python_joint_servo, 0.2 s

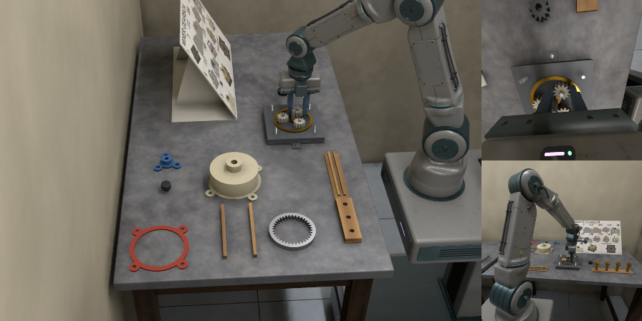R joints 18 15 -16 117 5 48 53, 415 -221 42, 0 0 -100, -100 -1 0, 32. Torso joints 409. Base. Camera 657 1277 1161, -4 -75 -66, -100 5 0
arm.servo_j([0.318, 0.255, -0.272, 2.048, 0.089, 0.843, 0.923])
arm.gripper.move(0.032)
torso.move(0.409)
base.move(0.000, 0.000, 0.000)

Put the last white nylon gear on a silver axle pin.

arm.gripper.move(0.047)
